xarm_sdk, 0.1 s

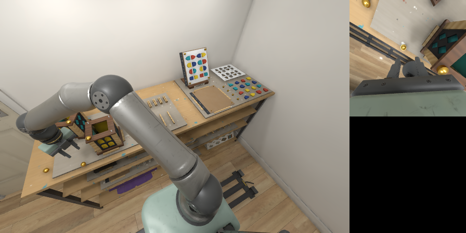R 463 432 149, 0 -1 -100, 62 -79 0, 37. Base. Camera 2 116 728, 58 -29 -76, -44 -90 0
arm.set_servo_cartesian([463.4, 432.4, 149.2, 179.8, 0.3, 38.1])
arm.set_gripper_position(286)
base.move(0.0, 0.0, 0.0)

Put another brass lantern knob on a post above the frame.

arm.set_servo_cartesian([457.4, 444.9, 104.4, 179.9, 0.1, 60.7])
base.move(0.0, 0.2, 0.0)
